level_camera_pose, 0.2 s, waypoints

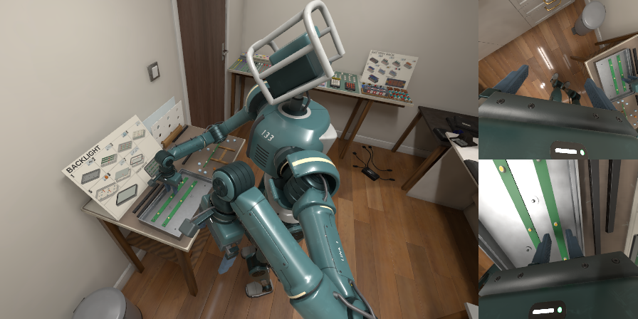R -276 842 648, -1 100 0, -93 0 38, 29. L -37 499 229, -20 97 -12, -50 0 86, 110. Base. Camera 884, 4 69 72, 100 -5 0
R431711412499600500407500538029 L491625307480597488450500586110 B500500500

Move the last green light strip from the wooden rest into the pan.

R434703419506600502412504548030
